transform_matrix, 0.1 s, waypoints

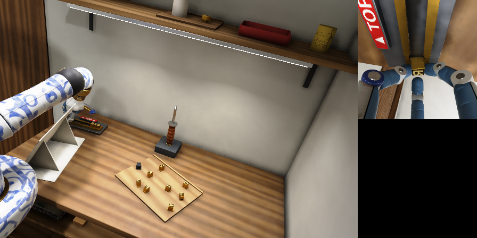R 597 346 47, -4 43 -90, -99 9 9, 15, tips 0 -16 147, 16 9 147, -10 6 145. Base. Camera -107 -688 801, 75 43 -50, 57 -80 17
matrix: -0.116 -0.992 -0.045 0.597 -0.899 0.086 0.430 0.346 -0.423 0.090 -0.902 0.047; gripper: 0.015; thumb: 0.000 -0.016 0.147; index: 0.016 0.009 0.147; middle: -0.010 0.006 0.145
base: 0.000 0.000 0.000

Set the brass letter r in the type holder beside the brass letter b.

matrix: -0.140 -0.985 -0.098 0.598 -0.907 0.088 0.411 0.347 -0.396 0.146 -0.907 0.045; gripper: 0.001; thumb: 0.000 -0.013 0.146; index: 0.012 0.005 0.145
